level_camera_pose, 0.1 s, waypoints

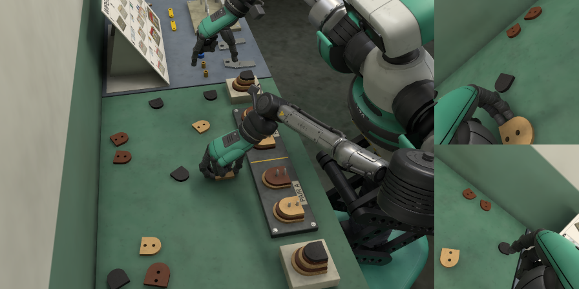R -17 597 903, 0 100 1, -99 0 -16, 64, tips 15 -8 124, 15 100 125, 6 43 75, -10 40 66, -21 39 59. L 4 747 651, -1 100 0, 98 1 18, 44, tips 15 -17 125, 24 -75 126, 6 -75 125, -10 -42 60, -21 -40 54. Camera 1624, -1 71 70, 100 1 0
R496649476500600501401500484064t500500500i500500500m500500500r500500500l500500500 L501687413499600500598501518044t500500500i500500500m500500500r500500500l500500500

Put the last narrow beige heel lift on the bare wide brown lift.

R488653471501600500400501495045t500513497i500485493m500501501l500500499 L502680412499600500598501518029t501495500i500502500m500503499
